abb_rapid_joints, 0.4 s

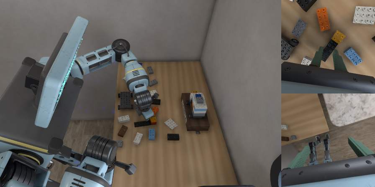R joints 151 52 -91 125 -62 98 -106, 377 -210 296, 0 0 -100, 0 -100 0, 110. L joints 125 42 -107 111 -98 86 -78, 486 231 70, 5 21 -98, 54 -83 -15, 29. Torso joints 363. Base. Camera 502 -498 1066, -4 67 -74, 100 6 0
T_ROB_R: MoveAbsJ [150.6,51.8,-91.4,124.5,-61.7,97.6,-105.6], vmax, fine, tool0;
T_ROB_R: g_MoveTo 110.0;
T_ROB_L: MoveAbsJ [125.5,41.9,-107.2,110.9,-98.4,86.2,-77.8], vmax, fine, tool0;
T_ROB_L: g_MoveTo 29.1;
Set_torso [362.7];
Set_base [0.0,0.0,0.0];

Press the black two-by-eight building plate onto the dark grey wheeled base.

T_ROB_R: MoveAbsJ [150.5,51.8,-91.4,124.5,-61.8,97.6,-105.6], vmax, fine, tool0;
T_ROB_L: MoveAbsJ [123.2,48.4,-104.2,113.0,-93.7,79.0,-99.6], vmax, fine, tool0;
